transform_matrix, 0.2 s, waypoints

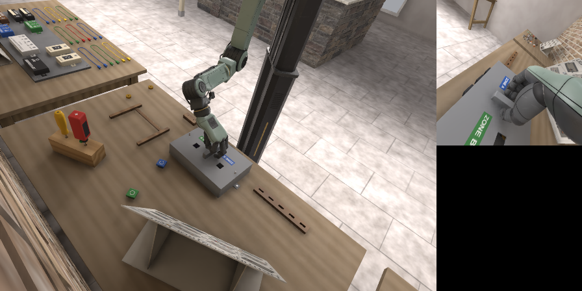R 199 455 86, 0 2 -100, -73 68 2, 35, tips 20 29 148, 31 83 150, 8 83 150, -13 48 79. Base. Camera 321 1163 835, -14 -69 -71, -99 2 17
matrix: -0.681 -0.732 -0.003 0.199 -0.732 0.681 0.022 0.455 -0.014 0.017 -1.000 0.086; gripper: 0.035; thumb: 0.020 0.029 0.148; index: 0.031 0.083 0.150; middle: 0.008 0.083 0.150; ring: -0.013 0.048 0.079
base: 0.000 0.000 0.000

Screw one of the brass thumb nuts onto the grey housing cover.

matrix: -0.681 -0.732 -0.003 0.199 -0.732 0.681 0.022 0.455 -0.014 0.017 -1.000 0.088; middle: 0.008 0.083 0.149
base: 0.000 0.000 -0.001
